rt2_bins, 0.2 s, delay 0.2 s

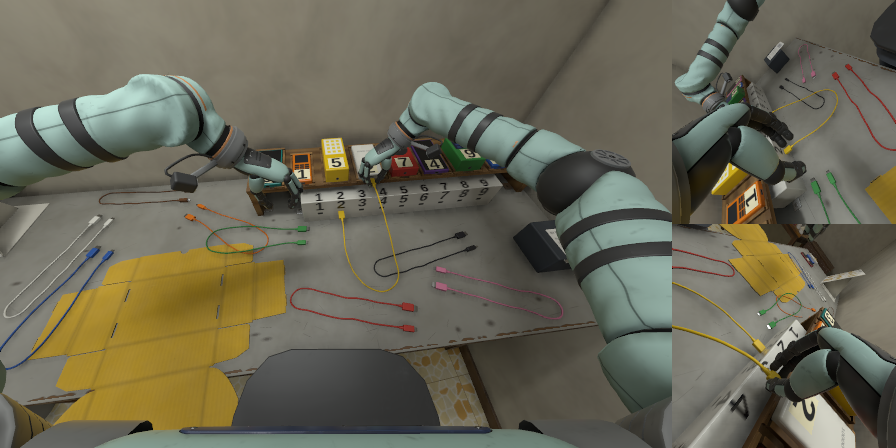R 563 -98 128, 0 0 -100, -19 98 0, 8, tips 13 27 105, 21 48 105, 6 48 105. L 407 107 217, 0 0 -100, -16 99 0, 29, tips 13 -19 104, 20 -60 105, 6 -60 105. Base. Head 0 48. Camera 122 0 538, 59 0 -81, 0 -100 0

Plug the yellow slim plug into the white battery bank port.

0 128 128 128 128 128 128 255 128 128 128 128 128 128 128 128 128 128 128 128 128 128 128 164 128 128 128 128 128 128 128 128 128 128 128 128 128 128
